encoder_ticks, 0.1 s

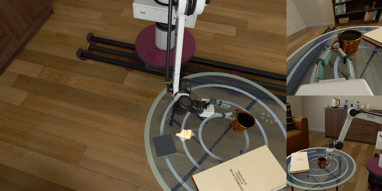R joints -20 79 161 74 88 91, 589 456 61, -29 92 -27, 95 31 0, 24. Torso joints 60. Base. Camera 1132 196 954, -49 -17 -86, -29 96 -3
1822,2947,3882,2890,3050,3080,24,60,0,0,2048

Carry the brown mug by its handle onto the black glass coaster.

1794,2958,3888,2890,3023,3090,24,60,0,0,2048
